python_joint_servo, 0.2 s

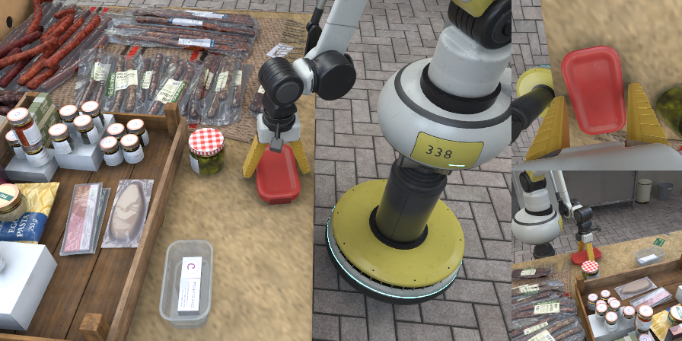R joints 55 44 163 0 90 -76, 295 -379 12, 0 0 -100, 36 -93 0, 111. Torso joints 67. Camera 976 -243 769, -66 -18 -73, -26 97 0
arm.servo_j([0.961, 0.773, 2.847, 0.000, 1.569, -1.324])
arm.gripper.move(0.111)
torso.move(0.067)

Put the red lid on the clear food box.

arm.servo_j([0.961, 0.786, 2.856, 0.000, 1.571, -1.324])
